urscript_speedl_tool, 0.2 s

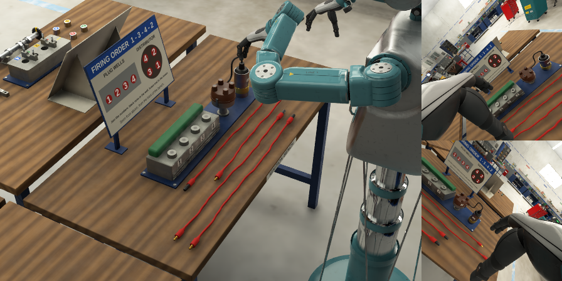R 403 1189 2121, 0 100 0, -87 0 50, 96, tips 15 -10 124, 24 100 125, 6 104 125. L 142 1116 1800, 0 100 0, 87 0 -50, 96, tips 15 10 124, 24 -100 125, 6 -103 125. Base. Camera 2339, -1 63 78, 100 1 0

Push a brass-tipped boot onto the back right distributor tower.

speedl(in_tool([0.030, 0.011, -0.005, 0.00, 0.00, 0.00]), a=5) # right
rq_move(55) # right
set_thumb([0.001, 0.038, 0.001]) # right
set_index([0.000, -0.034, 0.002]) # right
set_middle([0.000, -0.035, 0.000]) # right
speedl(in_tool([-0.121, 0.007, 0.016, -0.01, -0.02, 0.00]), a=5) # left
rq_move(55) # left
set_thumb([0.001, -0.038, 0.001]) # left
set_index([-0.003, 0.034, 0.002]) # left
set_middle([0.000, 0.035, 0.000]) # left
set_base([0.000, 0.000, 0.00])
